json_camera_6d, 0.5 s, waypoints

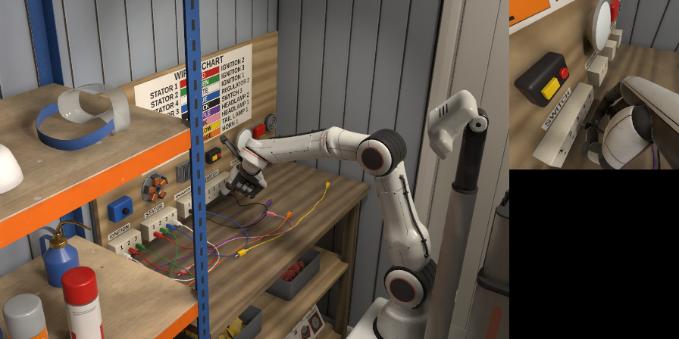R -95 86 1980, -57 68 46, 46 -20 87, 0, tips 27 53 154, 28 80 157, 9 64 89, -14 61 79, -31 59 72. Base. Camera 1011, 1 -89 -45
{"arm": {"position": [-0.095, 0.086, 1.980], "rotation": [-0.681, -0.705, 0.198, 0.457, -0.198, 0.867], "gripper": 0.000, "thumb": [0.027, 0.053, 0.154], "index": [0.028, 0.080, 0.157], "middle": [0.009, 0.064, 0.089], "ring": [-0.014, 0.061, 0.079], "little": [-0.031, 0.059, 0.072]}, "base": [0.000, 0.000, 0.000]}

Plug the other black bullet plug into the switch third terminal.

{"arm": {"position": [-0.093, 0.087, 1.978], "rotation": [-0.682, -0.704, 0.196, 0.455, -0.199, 0.868], "gripper": 0.000, "thumb": [0.030, 0.073, 0.144], "index": [0.030, 0.061, 0.145], "middle": [0.009, 0.064, 0.090], "ring": [-0.014, 0.061, 0.079], "little": [-0.030, 0.059, 0.073]}, "base": [0.000, 0.000, 0.000]}
